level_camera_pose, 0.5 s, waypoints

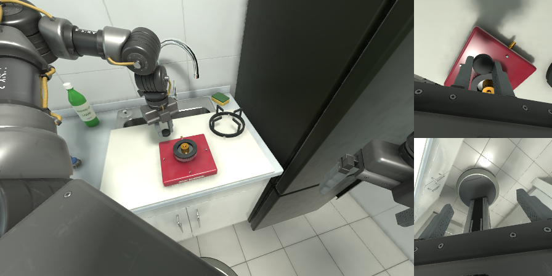R 279 290 117, 0 100 0, 88 0 -47, 110. L -156 424 437, -1 100 1, 82 0 58, 33. Base. Head 28 47. Camera 562, 0 73 69, 100 0 0
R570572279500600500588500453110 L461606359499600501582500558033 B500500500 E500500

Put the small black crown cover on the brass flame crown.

L479605348500600500582500558023
